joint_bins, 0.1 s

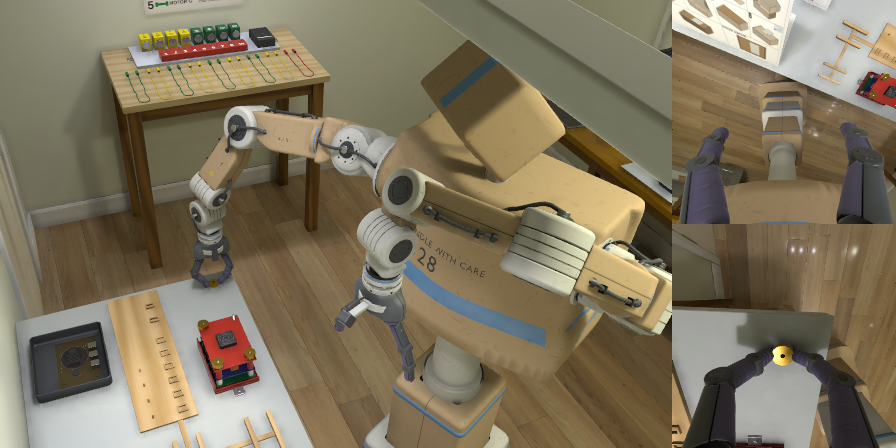R joints 28 83 -98 68 -21 14 -70, 111 -663 837, 0 0 -100, -91 40 0, 19, tips 0 -20 146, 0 16 146. L joints 129 -12 -95 91 -75 38 -74, 284 -21 1233, 0 0 -100, 0 -100 0, 126, tips 0 75 146, 0 -74 147. Torso joints 662. Base. Camera 915 409 2095, -60 -50 -62, -67 74 5

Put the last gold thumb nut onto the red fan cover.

128 129 128 129 127 128 128 9 128 130 128 128 127 128 128 128 128 128 128 128 128 255 128 128 128 128 128 128 128 128 128 128
